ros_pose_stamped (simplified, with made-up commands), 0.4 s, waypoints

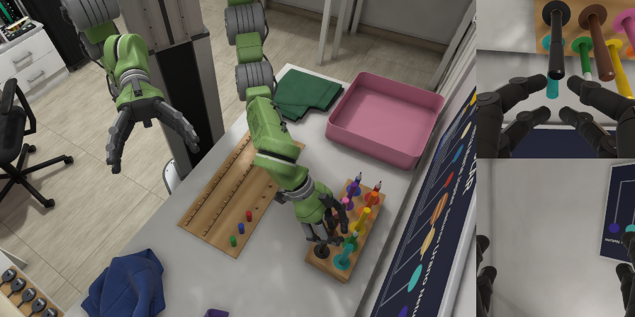R 535 -193 1184, 97 -11 -21, 9 99 -10, 126, tips 18 -74 147, 18 74 147, -18 74 147, -18 -74 147. L 743 100 936, 48 34 -81, -57 82 1, 19, tips 18 18 147, 18 -16 147, -18 -12 146, -18 12 146. Base. Camera 942 -183 1634, -57 21 -80, 43 90 -7
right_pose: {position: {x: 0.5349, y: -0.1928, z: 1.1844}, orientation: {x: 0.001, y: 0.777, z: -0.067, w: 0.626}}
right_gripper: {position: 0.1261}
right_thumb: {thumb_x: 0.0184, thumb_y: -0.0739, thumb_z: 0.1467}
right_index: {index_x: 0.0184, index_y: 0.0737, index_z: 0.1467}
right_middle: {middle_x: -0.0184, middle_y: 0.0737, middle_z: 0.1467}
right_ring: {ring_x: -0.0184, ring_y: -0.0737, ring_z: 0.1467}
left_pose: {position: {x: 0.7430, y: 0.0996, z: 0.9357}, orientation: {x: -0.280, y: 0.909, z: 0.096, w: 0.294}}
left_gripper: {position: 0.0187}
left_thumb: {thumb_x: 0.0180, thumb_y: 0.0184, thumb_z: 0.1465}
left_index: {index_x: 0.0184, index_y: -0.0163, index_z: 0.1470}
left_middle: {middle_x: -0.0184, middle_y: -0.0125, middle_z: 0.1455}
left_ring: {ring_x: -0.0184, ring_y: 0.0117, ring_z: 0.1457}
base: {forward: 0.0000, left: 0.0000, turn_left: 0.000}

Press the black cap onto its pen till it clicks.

right_pose: {position: {x: 0.5346, y: -0.1929, z: 1.1845}, orientation: {x: 0.001, y: 0.777, z: -0.067, w: 0.626}}
right_ring: {ring_x: -0.0184, ring_y: -0.0736, ring_z: 0.1467}
left_pose: {position: {x: 0.7433, y: 0.0997, z: 0.9432}, orientation: {x: -0.280, y: 0.909, z: 0.097, w: 0.294}}
left_gripper: {position: 0.0024}
left_thumb: {thumb_x: 0.0180, thumb_y: 0.0105, thumb_z: 0.1465}
left_index: {index_x: 0.0184, index_y: -0.0080, index_z: 0.1465}
left_middle: {middle_x: -0.0184, middle_y: -0.0060, middle_z: 0.1469}
left_ring: {ring_x: -0.0184, ring_y: 0.0058, ring_z: 0.1467}
base: {forward: -0.0001, left: -0.0001, turn_left: 0.000}
